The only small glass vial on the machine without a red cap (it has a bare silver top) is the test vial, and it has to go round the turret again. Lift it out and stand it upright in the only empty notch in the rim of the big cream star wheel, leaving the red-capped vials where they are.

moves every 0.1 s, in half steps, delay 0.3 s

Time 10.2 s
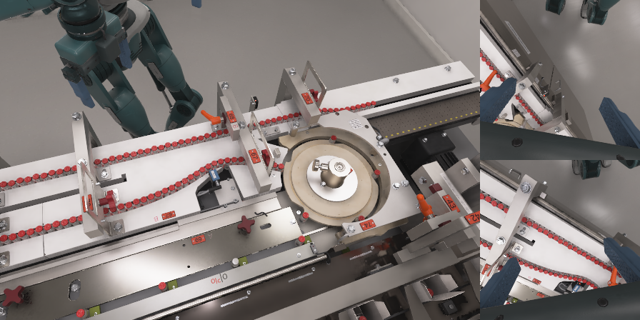C560 R444627364500600500545500589110e372589349 L492612424499600500543501590110e520573492

hold
R501500498
R507500492501502496500
R517502481505508491500e499514497
R528504467507512486500e499524496
R540506452508516482500e503538491
R546510440512520479500e506546489
R552518427512522477500e510550489
R561526415511524474500e522558486
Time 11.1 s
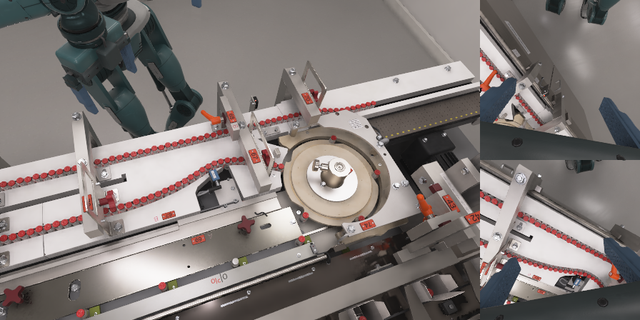C560 R448627358508600504550493586110e373595348 L492612424499600500543501590110e520573492

R566538406510526476500e530562485
R571550404509526480500e541562485
R575562403506524483500e551554486
R579572406502522488500e561550487
R580578413498520493500e572542489
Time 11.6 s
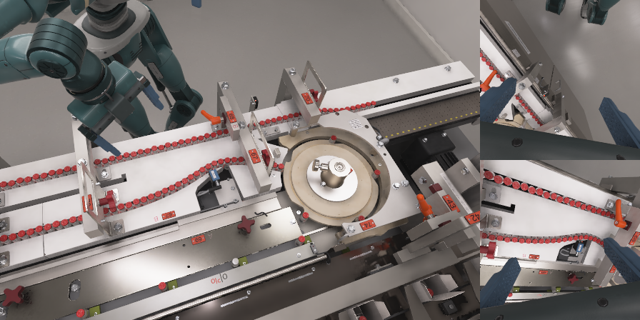C560 R462634338528595510563473573110e377608345 L492612424499600500544501590110e520572492

R582578422492516497500e577534492
R579574430485512501500e580520494
R576566437482510504500e581512498
R571552442478506507500e580502502
R562538447474504508500e578492501
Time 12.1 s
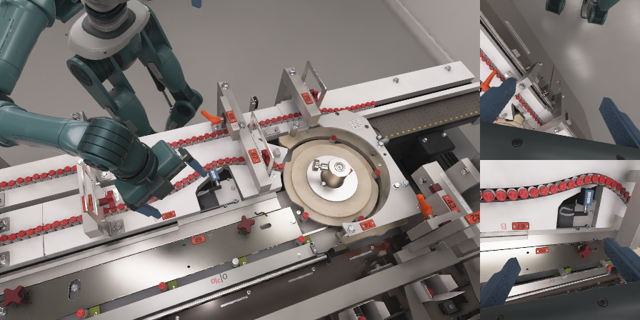C560 R485656312538593504574467559110e400622342 L492612424499600500543501590110e520573492

R555522451471502509500e568490506
R545508454474500508500e561486508
R537498460477500507500e550484509
R528494467479500506500e538484507
R519492475484500505500
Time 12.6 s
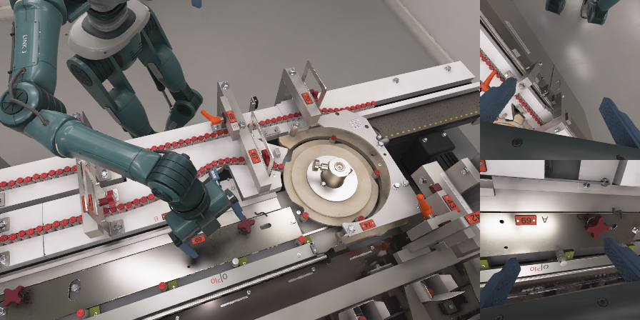C560 R502668298530594483578487562110e421620343 L492612424499600500543501590110e520573492

R510492484489500502500
R504496493
hold
hold
R503514499500500500483
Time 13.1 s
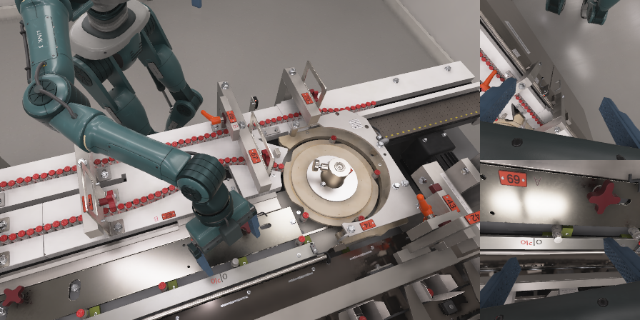C560 R508666291526592469578499563110e428618344 L492612424499600500543501590110e520573492

R504526495499500502466
R507534492
R507532492500500500460
R505528491
R504522493500500500461
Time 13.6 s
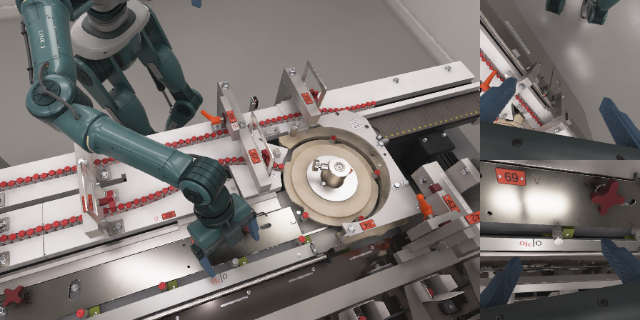C560 R509670290525592469578500563095e430619345 L492612424499600500543501590110e520573492

R506516496
R503508497
hold
R500500500
R500500500499500497460
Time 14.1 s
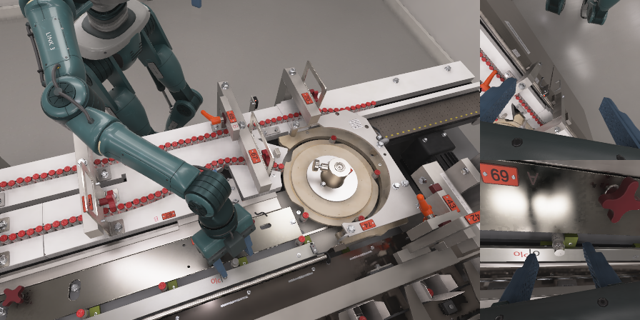C560 R510676288525592469578500563050e434621347 L492612424499600500543501590110e520573492

R500500500500500500460
R500500500500500500467
hold
hold
hold
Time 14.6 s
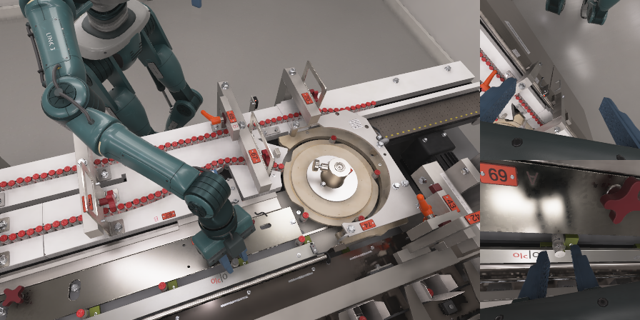C560 R510676288525591469578500563024e433621347 L492612424499600500543501590110e520573492

hold
hold
R500488500
R500474500
R498456499500502500500
R498440499500506500500
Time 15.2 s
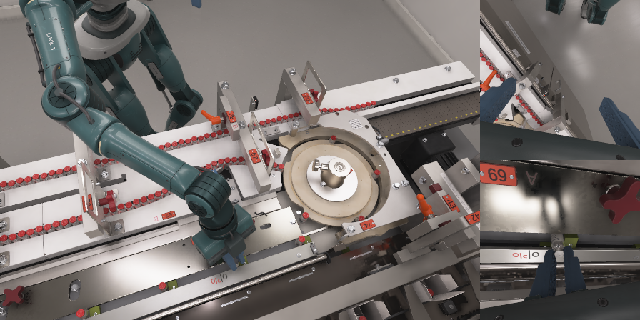C560 R510675288526591468578500563011e433621346 L492612424499600500543501590110e520573492

R501420503500508500500
R506408508500510500500
R521414526501510503500
R539430547501508503500
R551450562500510500500
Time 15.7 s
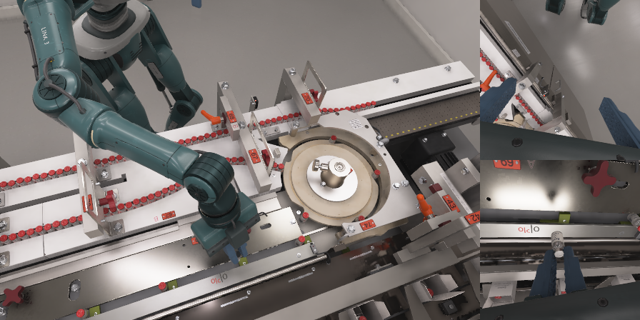C560 R510659288525591467580500559011e433616345 L492612424499600500543501590110e520573492

R559466569500510500500
R563478575500510500500
R563486576500510500500
R562492578500510500500
R559494580502510501500
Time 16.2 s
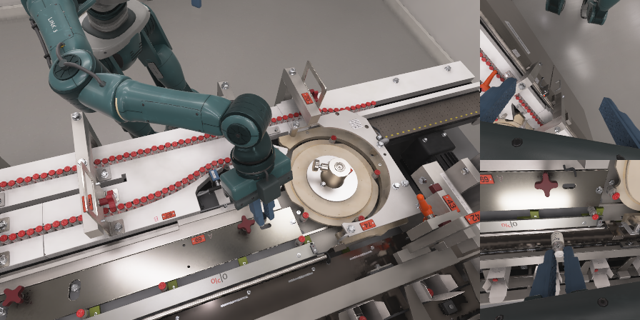C560 R525643305521591465586500550011e444607350 L492612424499600500543500590110e520573492

R556496583502510501500
R550496587500508500500
R538500591500508500500
R525506593500510500500
R509524590500510500500
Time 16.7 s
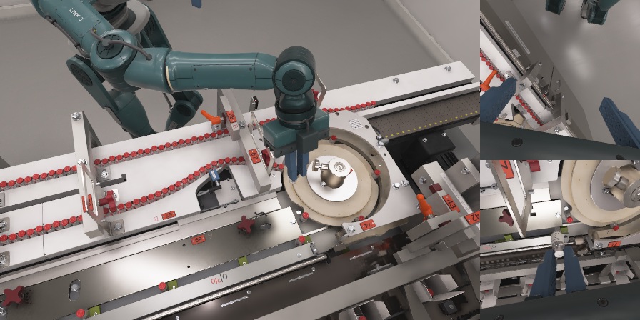C560 R541641328517591463591500542011e459605361 L492612424499600500543500590110e520573492

R499544582502510501500
R496568560502508501500
R498584537502508501500e502550507
R498578518
R499564508500504500500
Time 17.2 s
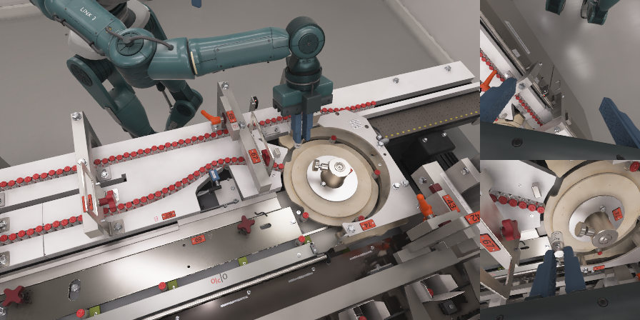C560 R544651351514591461594500534011e462610365 L492612424499600500543501590110e520573492

R499544504
R499528502
R500514500
hold
hold
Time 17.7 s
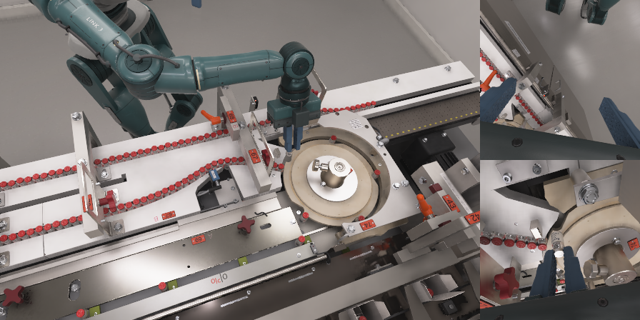C560 R544666354513591461595500530011e462618366 L492612424499600500543501590110e520573492

hold
R504506499
R507512498
R504514499
R500512500
R497508501
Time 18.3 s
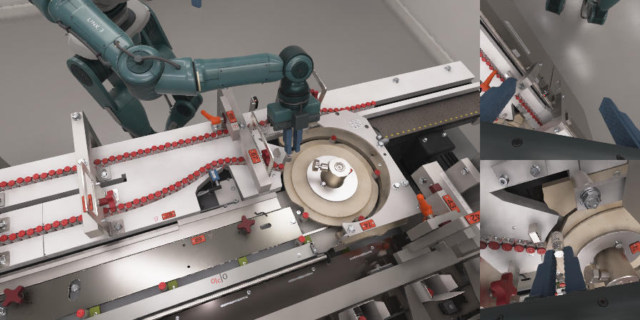C560 R544668353512591461595500530011e463619367 L492612424499600500543501590110e520573492

R496504501
R497504501
R498508499
R500512500
R501516498
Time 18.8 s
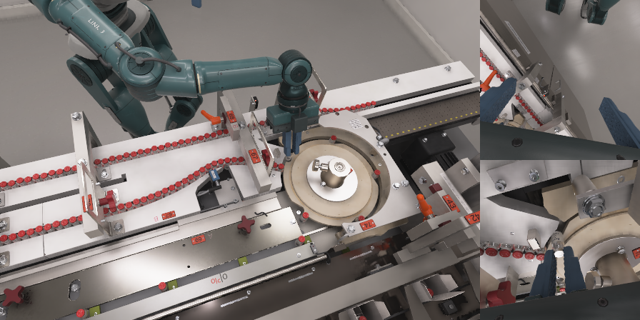C560 R544670354513591461595500531011e462620366 L492612424499600500543501590110e520573492

R501518498
R500518500
R500514500
R500508500
hold
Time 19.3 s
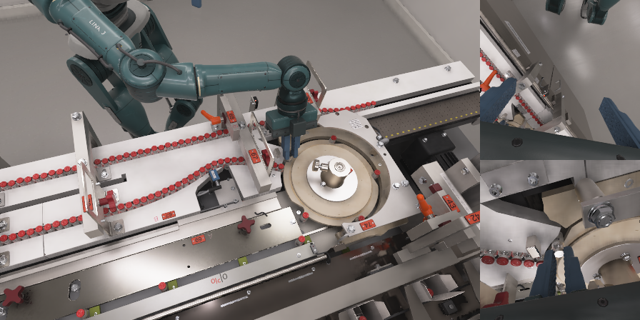C560 R544674353512591461595500530011e462622367 L492612424499600500543501590110e520573492

hold
hold
R500500500500500500510
R500500500500500500505
hold
hold
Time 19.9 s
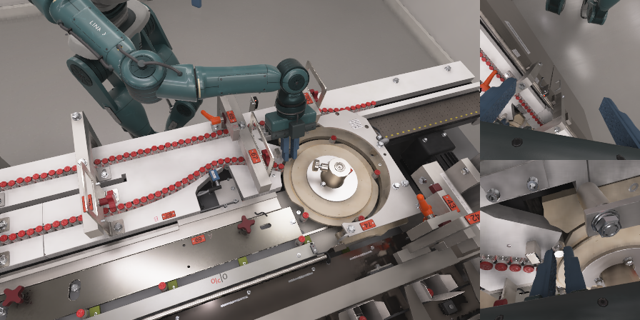C560 R544676353513591461595500531013e462623367 L492612424499600500543501590110e520573492

R500494500
R500480500
R500460500
R499438504
R496422511500500500514
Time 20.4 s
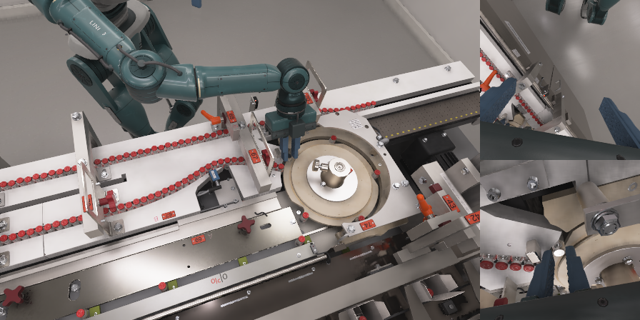C560 R544674353513591461595500531016e462622367 L492612424499600500543501590110e520573492

R494412519
R492416523500500500524
R490426522
R492446518501500503514
R495466513
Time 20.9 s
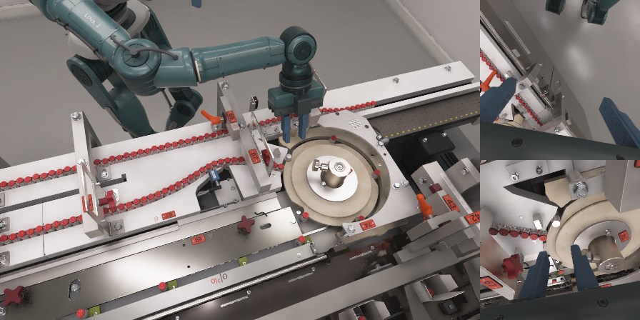C560 R543653357513591461595499531038e462612365 L492612424499600500543501590110e520573492

R497482508500500500500
R499492504
R500498500
hold
hold
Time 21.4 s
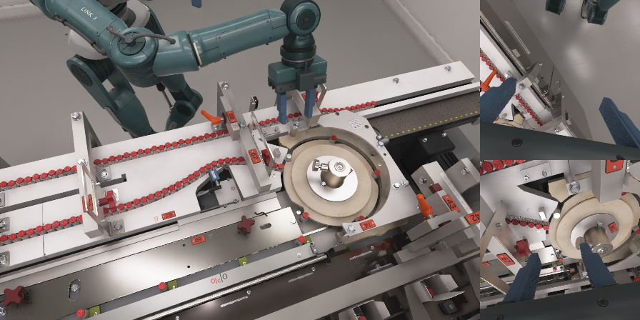C560 R542644360513591461595500531052e462608365 L492612424499600500543501590110e520573492

hold
hold
hold
hold
hold
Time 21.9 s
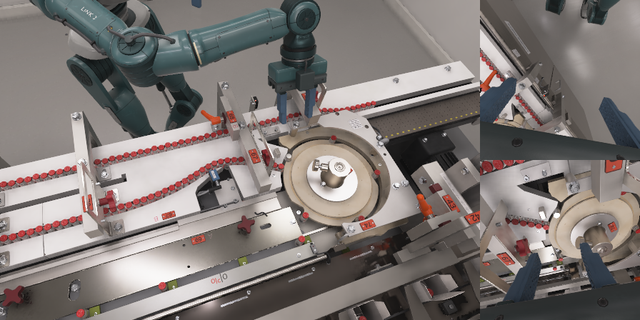C560 R542644360513591461595500531052e463608365 L492612424499600500543501590110e520573492

hold
hold
hold
hold
hold
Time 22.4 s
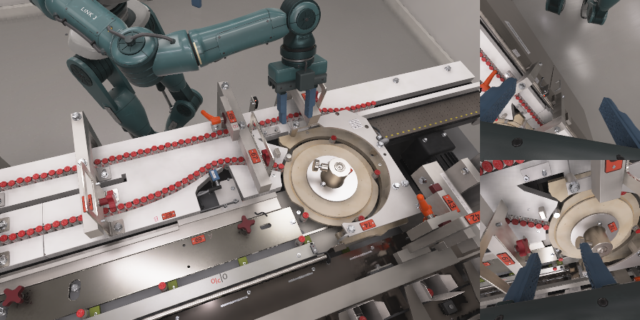C560 R542644360513591461595500530052e463608365 L492612424499600500543501590110e520573492

done
